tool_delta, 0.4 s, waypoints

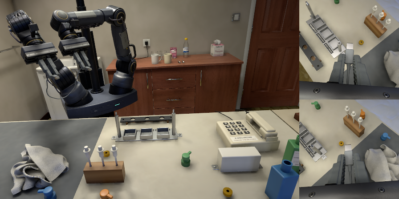R -372 197 697, 51 75 -42, -64 0 -77, 14. L -280 197 795, 46 78 -43, -69 0 -73, 14. Base. Camera 1333, -3 42 91, 100 6 0

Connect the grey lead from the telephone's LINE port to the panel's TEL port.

R500499500500500500486 L500499500500500500486 B517530500
